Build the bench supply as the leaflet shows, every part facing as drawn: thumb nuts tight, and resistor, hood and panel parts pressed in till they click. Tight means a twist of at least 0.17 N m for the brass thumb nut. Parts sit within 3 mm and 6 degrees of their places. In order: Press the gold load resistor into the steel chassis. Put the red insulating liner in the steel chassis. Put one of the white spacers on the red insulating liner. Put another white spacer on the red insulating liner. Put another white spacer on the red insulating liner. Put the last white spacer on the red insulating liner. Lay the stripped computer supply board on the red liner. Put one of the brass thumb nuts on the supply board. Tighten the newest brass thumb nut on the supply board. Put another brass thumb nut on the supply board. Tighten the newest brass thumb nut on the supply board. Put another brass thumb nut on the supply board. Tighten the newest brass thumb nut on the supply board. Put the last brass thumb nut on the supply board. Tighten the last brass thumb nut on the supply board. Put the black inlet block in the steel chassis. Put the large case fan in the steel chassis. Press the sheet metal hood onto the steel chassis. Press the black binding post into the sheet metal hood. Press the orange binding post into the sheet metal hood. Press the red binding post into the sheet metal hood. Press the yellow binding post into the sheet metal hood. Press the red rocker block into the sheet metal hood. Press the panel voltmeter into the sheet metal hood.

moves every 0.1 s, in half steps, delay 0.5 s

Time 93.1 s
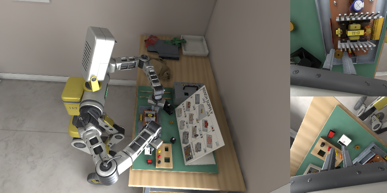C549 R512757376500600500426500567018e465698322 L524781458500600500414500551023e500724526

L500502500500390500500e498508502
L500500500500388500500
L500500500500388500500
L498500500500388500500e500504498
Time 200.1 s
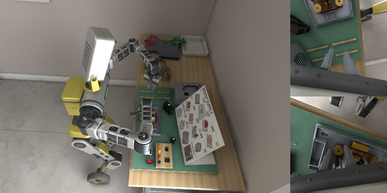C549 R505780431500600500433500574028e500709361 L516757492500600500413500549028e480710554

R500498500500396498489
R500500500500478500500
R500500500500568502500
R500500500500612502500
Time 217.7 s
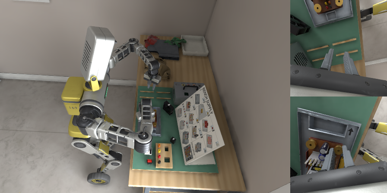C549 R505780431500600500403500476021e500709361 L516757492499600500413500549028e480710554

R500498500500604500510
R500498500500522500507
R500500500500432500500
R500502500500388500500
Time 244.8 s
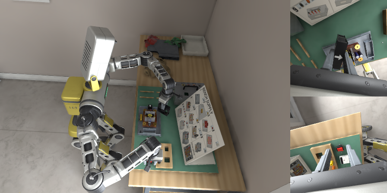C549 R511758354500600500400500503042e451708314 L532753443500600500451500413024e505705509

L468544457498474500500
L482542478
L493534491500496500500
L498520498500498500500
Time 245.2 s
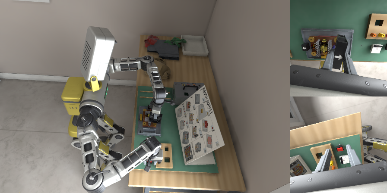C549 R511758354500600500400500503042e451709315 L518753424500600501485501401024e506704494

hold
hold
hold
hold
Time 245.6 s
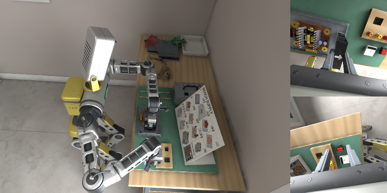C549 R511758354500600500400500503042e451709315 L514762418500600500497500400024e506708489

hold
L500502500
L500504500
L500508500
L500508500
L500510500
L500510500
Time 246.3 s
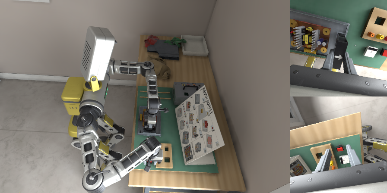C549 R511758354500600500400500503042e451709314 L513763418500600500497500400024e506709489

L500510500
L500510500
L500510500
L500508500
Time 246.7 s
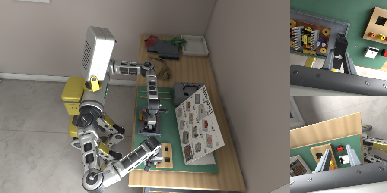C549 R511758354500600500400500503042e451709314 L513764418500600500497500400024e506710489

L500508500e500496502
L500508500
L500508500
L500510500
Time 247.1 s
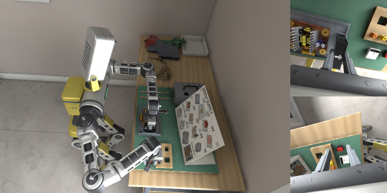C549 R511758354500600500400500503042e451709314 L514767418500600500497500400024e506711489

L500510500
L500508500
L500506500
hold
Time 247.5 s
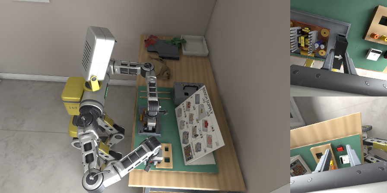C549 R511758354500600500400500503042e451708314 L513769418500600500497500400024e506711489

L500500500
hold
L500500500500500500513
hold
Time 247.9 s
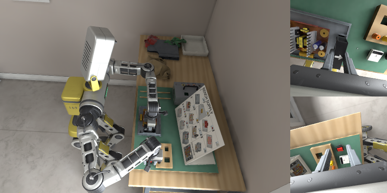C549 R511758354500600500400500503042e451708314 L514770418500600500497500400024e506712489

hold
hold
L500498500
L500486500
L500468500
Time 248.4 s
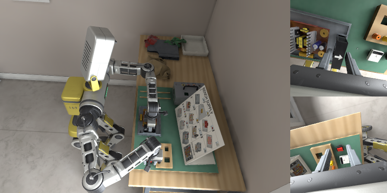C549 R511758354500600500400500503042e451708314 L514770418500600500497500400037e506712489

L500438500
L504414504
L524414522500500498500
L546432544501500494500
L564462566499500492500
L577488579499500490497e497488570
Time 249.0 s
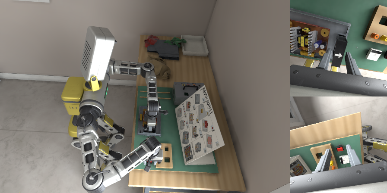C549 R511758354500600500400500503042e451708314 L513766418500600500497500400037e506709489

L582502586501500490500
L584502586501500488500
L584502586499500488500
L584502586499500488500
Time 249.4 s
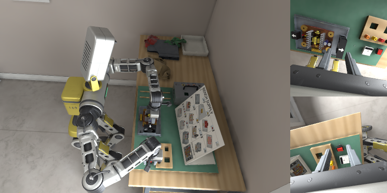C549 R511758354500600500400500503042e451708314 L520749424503600500497500400037e506702497

L582500586501500490500
L582500586501500490497
L585502584499500488500e489500537
L584502586499498488500
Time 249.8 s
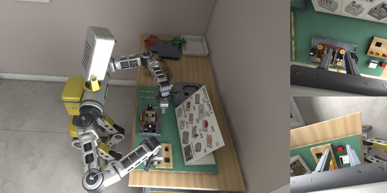C549 R511758354500600500400500503042e451708314 L538749443511599500497500400034e504702511

L584500586501498488500
L583502584501500488500
L583502584499500488500
L583500584499500488497
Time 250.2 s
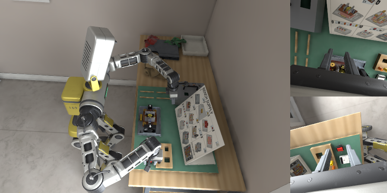C549 R511758354500600500400500503042e451708314 L556749461518598499497500400031e502703520

L579500582501500488500
L570502571501500490500
L552506549501498492500
L531510529501498494500
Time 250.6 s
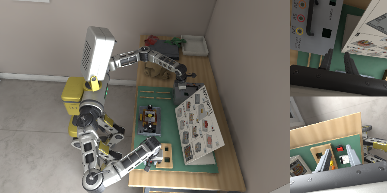C549 R511758354500600500400500503042e451708314 L574750480526596499497500400031e501705523

L513506511
hold
hold
hold
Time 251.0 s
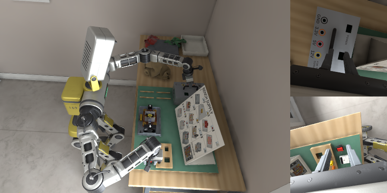C549 R511758354500600500400500503042e451708314 L589750497533594499498500400028e503707519

L500520500
L500538500
L498546500
Re498500500 L500538498e499512506
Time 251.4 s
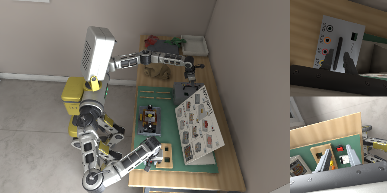C549 R511758354500600500400500503042e451708314 L592751499535594500498500400028e503707518

L500522500
L500506500498500500472
hold
L500500498500500500500
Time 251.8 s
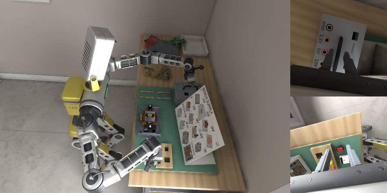C549 R511758354500600500400500503042e451708314 L592756499535594500498500400028e503711519

L500500498
L500498498
L500484498
L500464498
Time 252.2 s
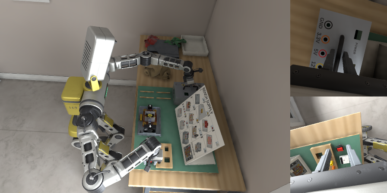C549 R511758354500600500400500503042e451708314 L592760500535594499498500400011e503711519

L500428500
L494400499498498498500
L478394494498490498500
L459408490500482498500
L435444486500472500500e475468552
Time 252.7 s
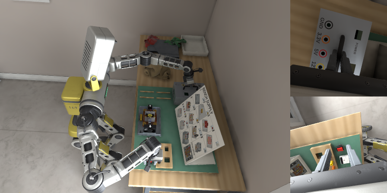C549 R511758354500600500400500503042e451708314 L592759499534594500498500400012e503710519

L415478482500464500500e472480560
L404498475500458500500e473490554
L400498469500456500500e479488536
L399496460498454502500e486486519
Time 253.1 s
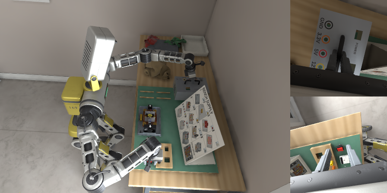C549 R511758354500600500400500503042e451708314 L589740498535594501504500400012e502701521

L402498457498452502500e496488504
L404498451500452500500e503488490
L407498443500452500500e506478476
L411498438500452502500e506458462
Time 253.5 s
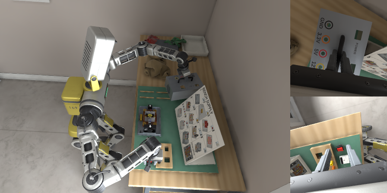C549 R511758354500600500400500503042e451709314 L571736494534593511531500405012e496698532

L416496432500452502500e503440450
L418496428500452500500e502436438
L423496423500452500500e501440428
L427498419500454500500e498444417
